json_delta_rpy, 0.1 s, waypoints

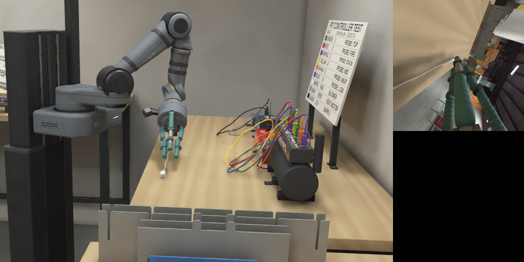R 460 -88 920, 31 -82 -48, 88 7 46, 28. Base. Camera 1033 -1457 1347, -33 92 -23, 94 34 3

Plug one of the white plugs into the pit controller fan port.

{"arm": {"position": {"x": -13.7, "y": -9.8, "z": -23.3}, "rotation": {"roll": 0.4, "pitch": 0.4, "yaw": -0.2}}, "base": {"forward": 0.1, "left": -0.1, "turn_left": 0.0}}
